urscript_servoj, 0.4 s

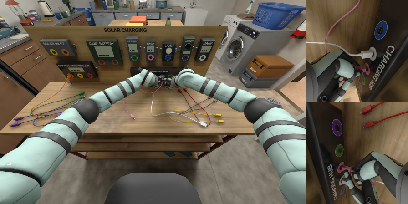R joints 71 42 -62 81 75 -50 -160, 671 -64 87, 71 70 -13, 0 -18 -98, 0, tips 13 32 104, 14 46 106, 6 37 61. L joints 73 20 -55 63 -145 52 9, 691 -58 88, 80 -60 -6, 8 0 100, 0, tips 12 -32 104, 14 -50 105, 5 -38 52. Torso joints 242. Base. Head 0 42. Camera 142 0 503, 64 0 -76, 0 -100 0
servoj([1.2330, 0.7398, -1.0872, 1.4099, 1.3135, -0.8677, -2.7848]) # right
rq_move(255) # right
set_thumb([0.013, 0.032, 0.104]) # right
set_index([0.014, 0.046, 0.106]) # right
set_middle([0.006, 0.037, 0.061]) # right
servoj([1.2765, 0.3408, -0.9632, 1.1040, -2.5262, 0.9056, 0.1484]) # left
rq_move(255) # left
set_thumb([0.012, -0.032, 0.104]) # left
set_index([0.014, -0.050, 0.105]) # left
set_middle([0.005, -0.038, 0.052]) # left
set_torso([0.242])
set_base([0.000, 0.000, 0.0000])
set_head([0.0006, 0.7410])

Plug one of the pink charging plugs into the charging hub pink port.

servoj([1.2546, 0.7149, -1.0842, 1.3389, 1.3592, -0.8607, -2.8467]) # right
set_thumb([0.015, 0.047, 0.098]) # right
set_index([0.017, 0.027, 0.098]) # right
set_middle([0.006, 0.037, 0.057]) # right
servoj([1.2901, 0.3252, -0.9576, 1.0584, -2.4999, 0.8913, 0.1196]) # left
set_thumb([0.016, -0.057, 0.092]) # left
set_index([0.018, -0.024, 0.093]) # left
